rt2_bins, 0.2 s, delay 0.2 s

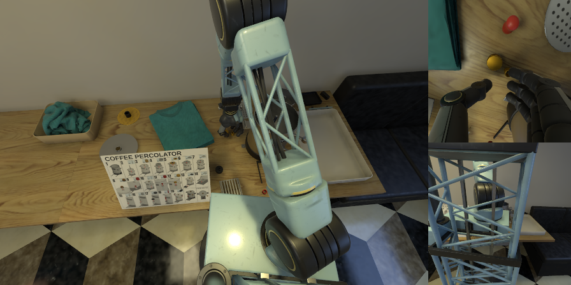R 587 165 60, -1 -8 -100, 56 -82 7, 31, tips 0 -28 176, 30 26 178, 0 26 178, -30 26 178. Base. Camera 7 210 925, 50 4 -86, 8 -100 0

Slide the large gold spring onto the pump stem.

0 136 124 132 131 131 179 201 128 127 128 128 128 128 128 128 128 128 128 128 128 128 128
